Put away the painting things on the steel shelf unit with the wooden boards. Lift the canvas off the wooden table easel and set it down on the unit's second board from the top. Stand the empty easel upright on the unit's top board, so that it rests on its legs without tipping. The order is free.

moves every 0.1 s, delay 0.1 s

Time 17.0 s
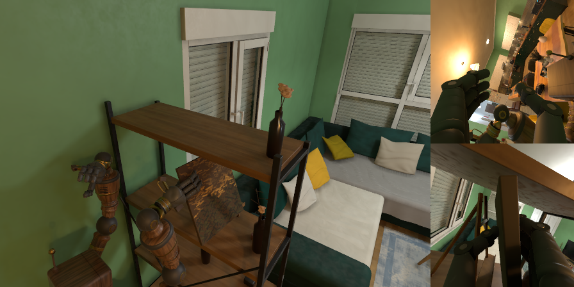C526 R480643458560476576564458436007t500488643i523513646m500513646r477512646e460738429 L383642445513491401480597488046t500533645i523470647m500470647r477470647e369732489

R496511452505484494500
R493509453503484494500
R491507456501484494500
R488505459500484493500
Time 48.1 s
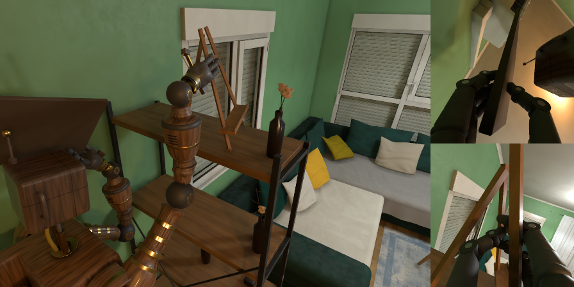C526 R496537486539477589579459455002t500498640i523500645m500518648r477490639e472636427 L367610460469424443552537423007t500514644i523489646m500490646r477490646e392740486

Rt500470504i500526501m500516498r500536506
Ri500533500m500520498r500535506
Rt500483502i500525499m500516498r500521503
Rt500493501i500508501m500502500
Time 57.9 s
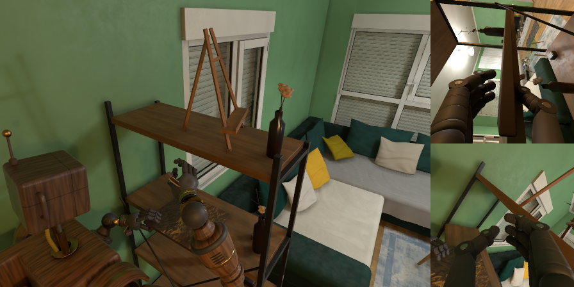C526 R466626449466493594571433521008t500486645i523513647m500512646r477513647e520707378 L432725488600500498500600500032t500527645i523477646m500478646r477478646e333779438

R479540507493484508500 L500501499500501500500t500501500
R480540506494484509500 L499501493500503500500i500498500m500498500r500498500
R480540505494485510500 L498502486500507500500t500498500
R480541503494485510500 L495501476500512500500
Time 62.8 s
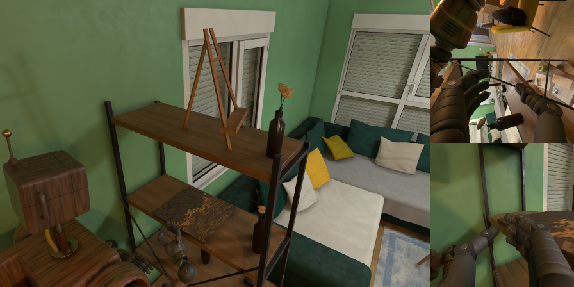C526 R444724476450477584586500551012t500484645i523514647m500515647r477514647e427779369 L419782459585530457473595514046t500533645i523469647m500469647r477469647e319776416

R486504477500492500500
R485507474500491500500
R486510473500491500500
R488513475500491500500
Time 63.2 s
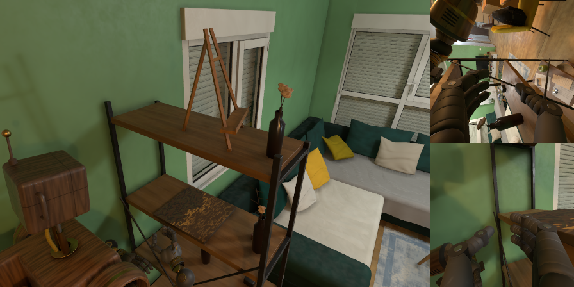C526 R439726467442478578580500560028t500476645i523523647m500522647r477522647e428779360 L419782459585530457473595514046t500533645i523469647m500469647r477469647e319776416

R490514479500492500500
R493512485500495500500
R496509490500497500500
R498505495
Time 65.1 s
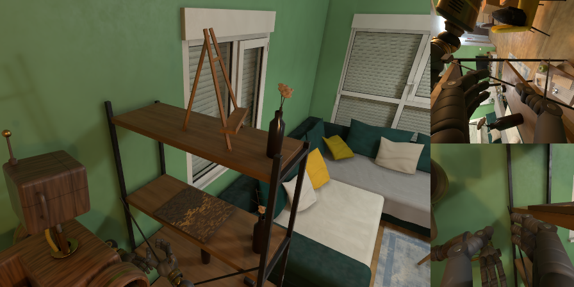C526 R434733456433478571573500569029t500476645i523523647m500522647r477523647e431778347 L419782459585530457473595514046t500533645i523469647m500469647r477469647e319776416

done
